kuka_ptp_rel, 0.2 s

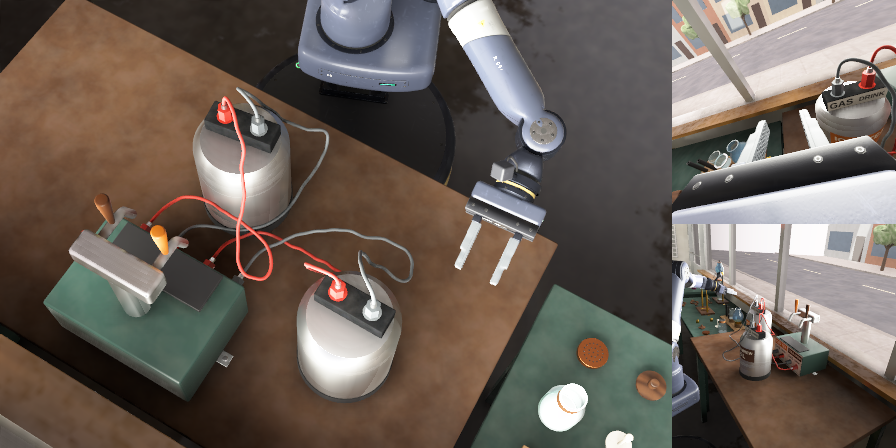R joints -37 42 61 -75 53 -86, 694 264 333, 90 -29 -33, -32 -95 -4, 46. Torso joints 425. Camera 1224 89 1590, -41 -3 -91, -15 99 3

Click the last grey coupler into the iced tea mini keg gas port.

END
